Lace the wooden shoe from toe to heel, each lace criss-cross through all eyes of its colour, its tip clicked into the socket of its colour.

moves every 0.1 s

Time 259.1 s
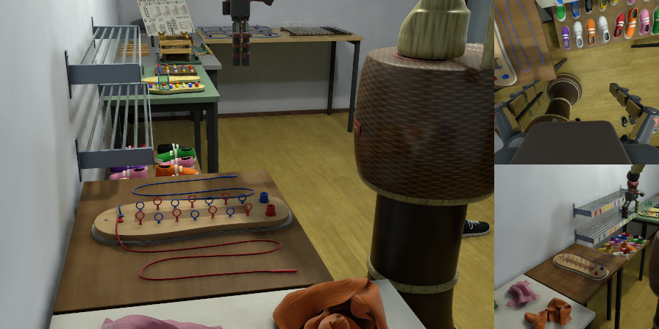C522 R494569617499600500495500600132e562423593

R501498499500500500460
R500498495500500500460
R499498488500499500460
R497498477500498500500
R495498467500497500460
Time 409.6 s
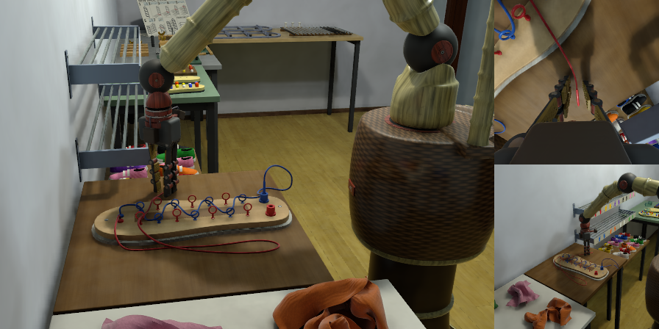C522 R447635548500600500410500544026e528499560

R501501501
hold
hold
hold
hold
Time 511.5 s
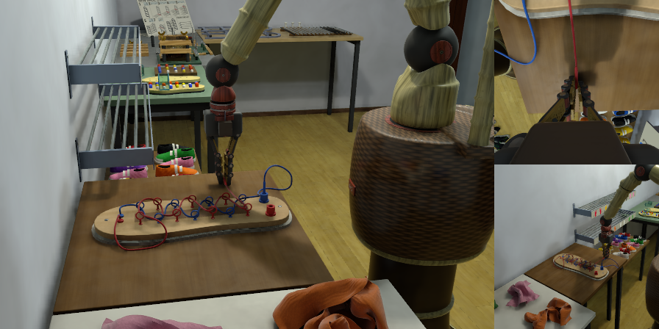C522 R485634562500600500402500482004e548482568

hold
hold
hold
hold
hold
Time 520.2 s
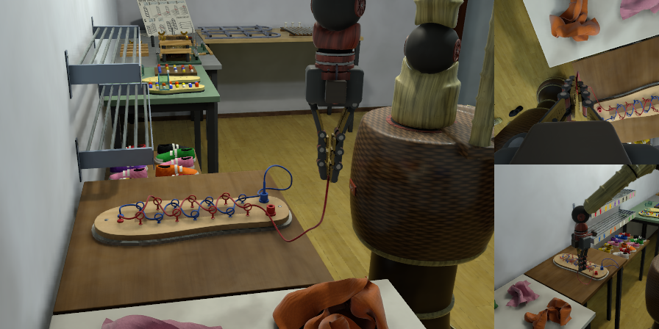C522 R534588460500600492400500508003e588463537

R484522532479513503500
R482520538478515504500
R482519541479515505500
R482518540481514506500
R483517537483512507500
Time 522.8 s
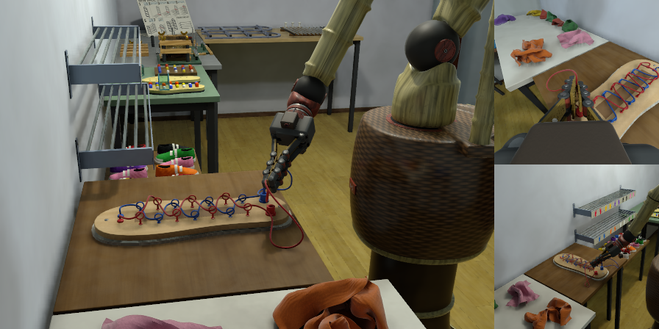C522 R512611504463550422409500542003e592489569

R508506503
R508509504
R505508506
R503503509
R501499512
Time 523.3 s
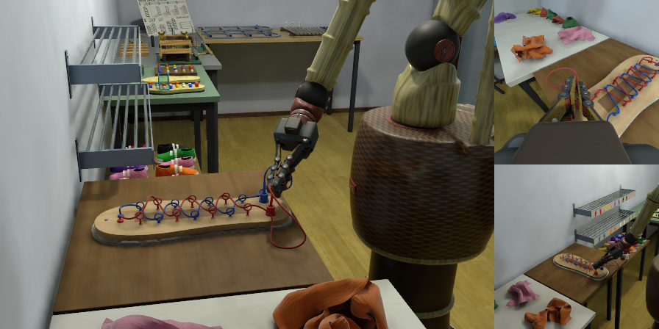C522 R514615506463550422409500542003e589490569

R500496514
R500498514
R500501510
R500504505
R500504502
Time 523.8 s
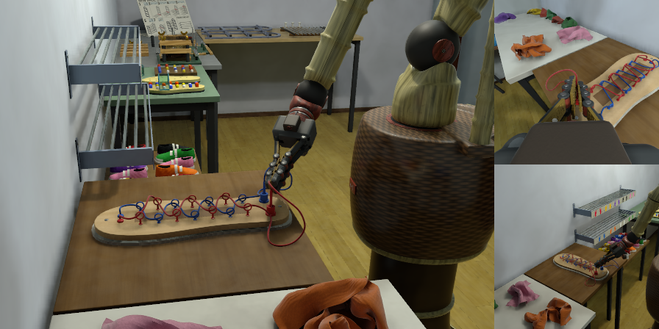C522 R514615511463550421409500542003e589489571

R501503501
hold
hold
hold
R502500501500500500510e496500499
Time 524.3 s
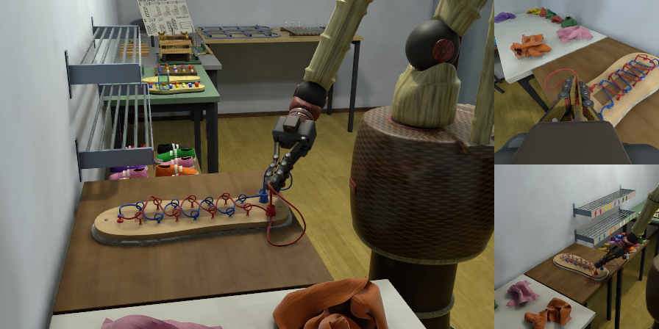C522 R514616511463550421409500542003e588490571

R502500501500500500509e496500499
Re497500499
hold
hold
hold
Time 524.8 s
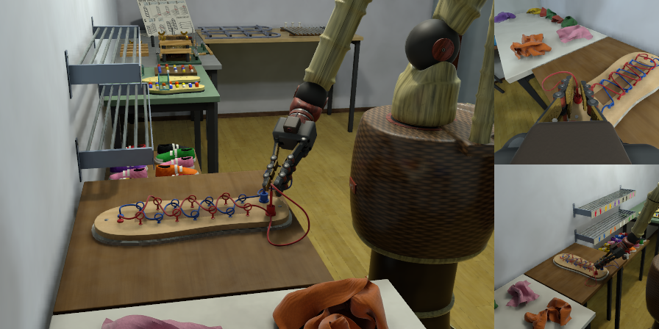C522 R514616511463550421409500542015e587490571

hold
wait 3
R499498499
R498497498
R498497498
hold
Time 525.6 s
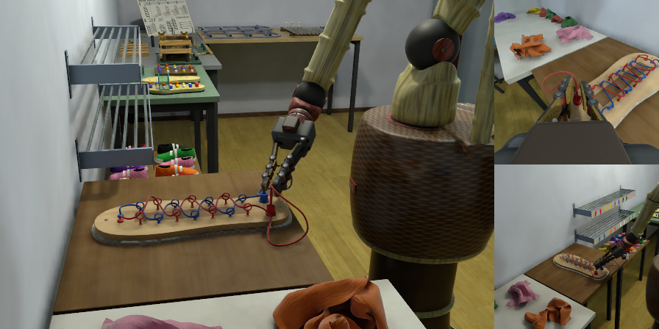C522 R513616510463550421409500542015e587490570

hold
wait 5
R501498502500500500485
hold
hold
hold
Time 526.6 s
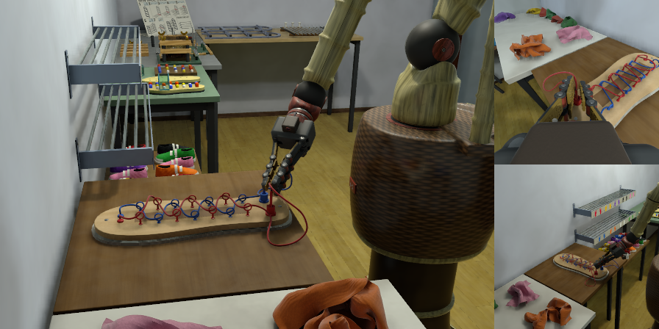C522 R513616510463550421409500542009e587489570

hold
hold
hold
hold
R500500501
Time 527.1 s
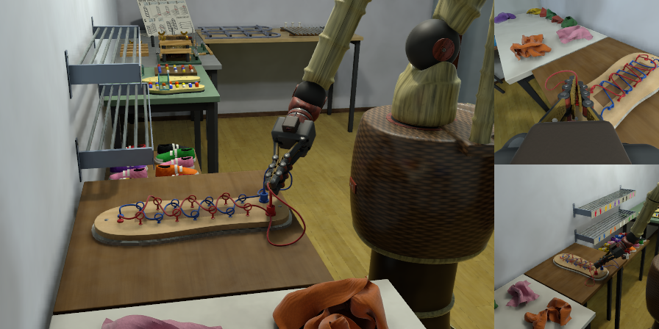C522 R513616510464550421409500542002e587489570

R500503501
R501506501
R501508501
R501510501
R502511501
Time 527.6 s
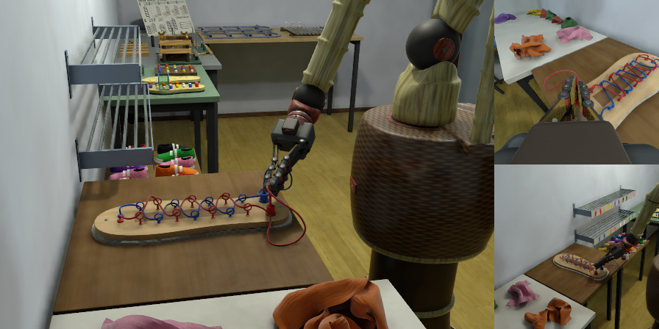C522 R513617510463549421409500542002e584491570

R501511501
hold
hold
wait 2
R501505501
R502502501
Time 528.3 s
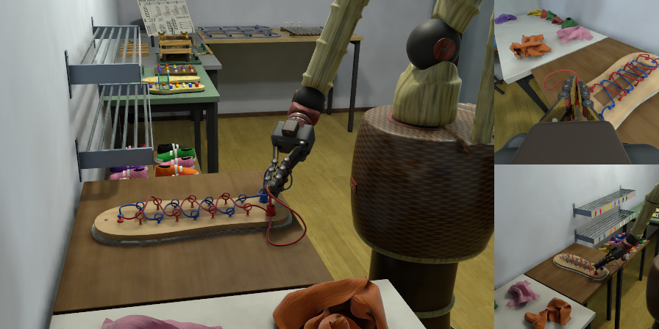C522 R513618510463548420409500542002e583491570

R502499501
R501497501
R501496501
hold
hold
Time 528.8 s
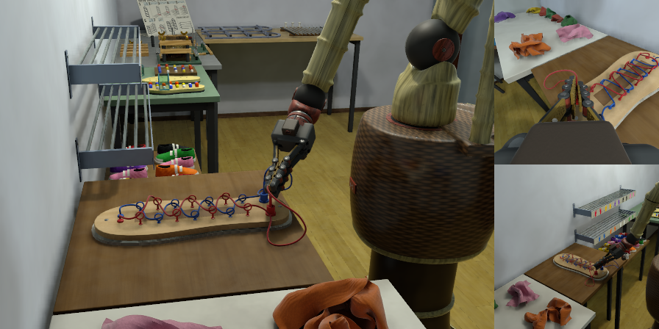C522 R513617510464550421409500542002e584490570

hold
R501498502500500500513
hold
hold
hold
R501498501
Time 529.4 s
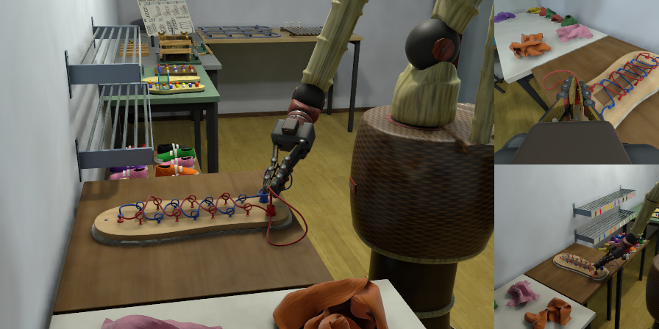C522 R513617510464550421409500542009e584489570

hold
hold
hold
hold
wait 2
R503494507
